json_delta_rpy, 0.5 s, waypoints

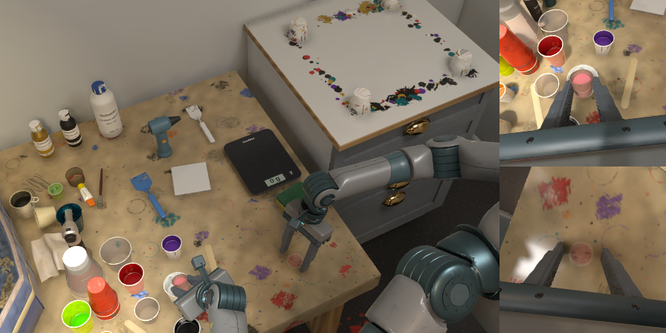R 449 278 20, -7 27 -96, 97 26 0, 66. L 463 584 109, 65 17 -74, 26 -97 0, 35. Camera -186 712 1391, 56 -27 -79, -45 -89 -1

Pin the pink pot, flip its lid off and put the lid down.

{"right": {"position": {"x": -5.2, "y": -30.2, "z": 54.2}, "rotation": {"roll": 3.7, "pitch": 0.9, "yaw": 0.0}}, "left": {"position": {"x": 6.1, "y": 1.4, "z": 2.1}, "rotation": {"roll": -5.2, "pitch": 20.0, "yaw": -1.0}, "grip": 0.24}}
